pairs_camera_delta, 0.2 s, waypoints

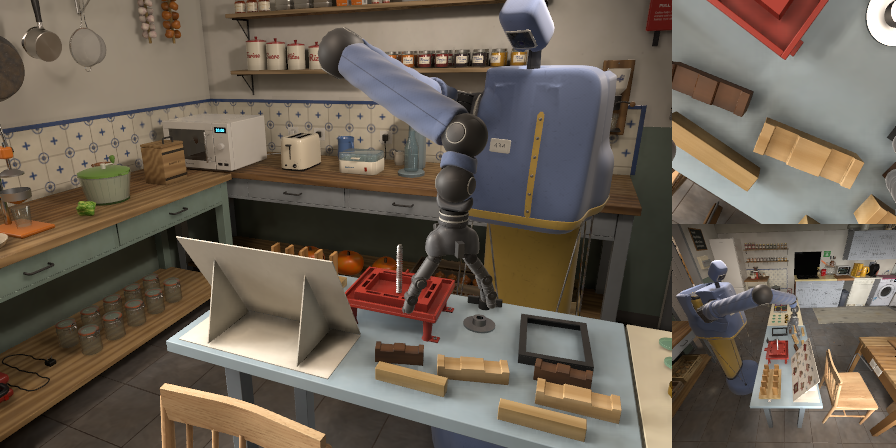R 247 167 1081, 3 94 34, 99 -8 12, 152, tips 0 -92 177, 15 90 178, -15 90 178. Base. Camera 1520, -3 -94 -33

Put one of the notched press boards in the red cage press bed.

position x=+28 y=+39 z=-13 rotation rx=-0.4 ry=+10.4 rz=+3.6 thumb thumb_x=+0 thumb_y=+0 thumb_z=+0 index index_x=+0 index_y=+0 index_z=+0 middle middle_x=+0 middle_y=+0 middle_z=+0 | base forward=+0 left=+0 turn_left=+0.0
